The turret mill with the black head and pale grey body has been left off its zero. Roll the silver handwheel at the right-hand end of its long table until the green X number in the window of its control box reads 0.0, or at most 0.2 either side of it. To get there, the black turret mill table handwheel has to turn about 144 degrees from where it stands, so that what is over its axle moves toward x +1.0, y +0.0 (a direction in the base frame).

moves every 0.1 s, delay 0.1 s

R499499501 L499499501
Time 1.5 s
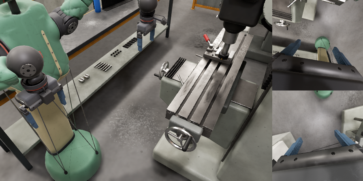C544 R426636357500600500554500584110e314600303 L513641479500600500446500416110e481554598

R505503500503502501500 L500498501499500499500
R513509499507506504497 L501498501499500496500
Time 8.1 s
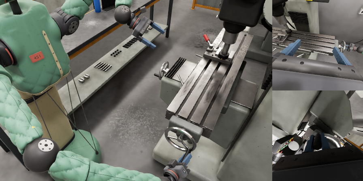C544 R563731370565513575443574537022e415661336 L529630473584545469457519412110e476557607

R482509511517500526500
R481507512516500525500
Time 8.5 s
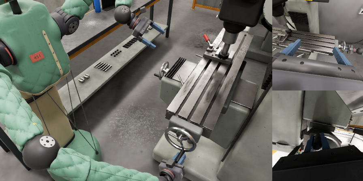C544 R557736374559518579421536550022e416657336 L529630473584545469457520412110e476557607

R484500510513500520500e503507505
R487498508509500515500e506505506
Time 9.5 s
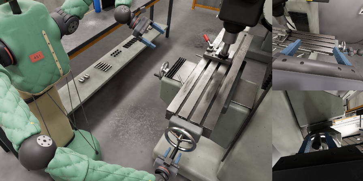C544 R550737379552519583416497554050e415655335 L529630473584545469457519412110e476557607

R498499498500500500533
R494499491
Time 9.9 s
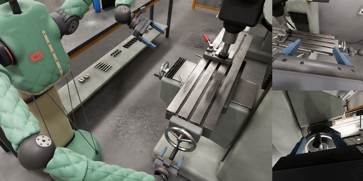C544 R548737376552520583416497554093e414654334 L529630473584545469457519412110e476557607

R473498462e483510488
R470498456e478514486
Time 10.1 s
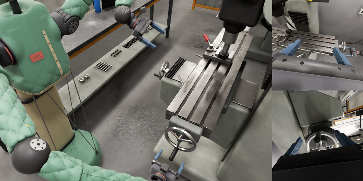C544 R544737369552520583416497554110e410654331 L529630473584545469457519412110e476556607

R469499455e482510489
R473499461e490505494
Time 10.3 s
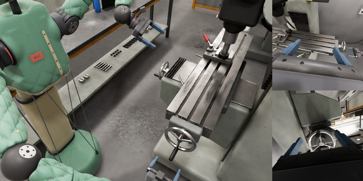C544 R537737359552520583416497554110e404655326 L529630473584545469457520412110e476557607

R481498473
R490499485
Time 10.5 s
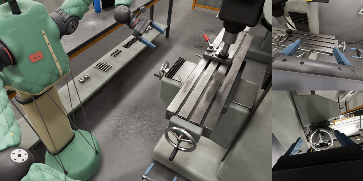C544 R532737352552520583416497554110e400654323 L529630473584545469457520412110e476557607

R496499495
L499498501
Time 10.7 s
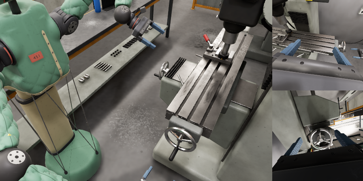C544 R531737349552520583416497554110e398654322 L529630473584545469457519412110e476557607

hold
hold
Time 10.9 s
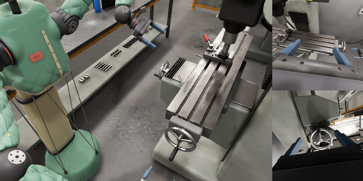C544 R531737349552520583416497554110e398654322 L530630473584545469457519412110e476557607

hold
R498498500 L497498499
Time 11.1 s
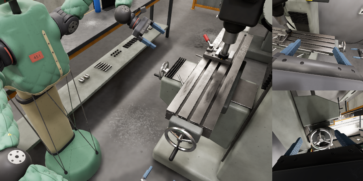C544 R531737349552520583416497554110e398654322 L529630473584545469457519412110e476557607

hold
hold
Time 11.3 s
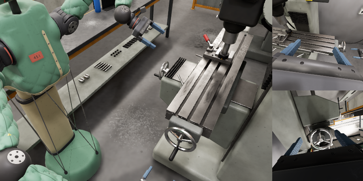C544 R531737349552520583416497554110e398654322 L529630473584545469457520412110e476557607

hold
hold
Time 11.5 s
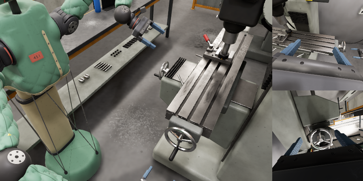C544 R531737349552520583416497554110e398654322 L529630473584545469457519412110e476557607

hold
hold
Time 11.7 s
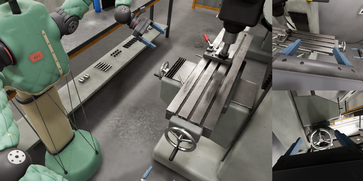C544 R531737349552520583416497554110e398654322 L529630473584545469457519412110e476557607

hold
hold
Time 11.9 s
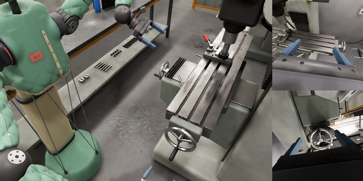C544 R531737349552520583416497554110e398654322 L529630473584545469457519412110e476557607

hold
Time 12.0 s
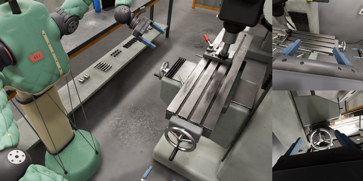C544 R531737349552520583416497554110e398654322 L529630473584545469457519412110e476557607

hold
hold
L498498500
done
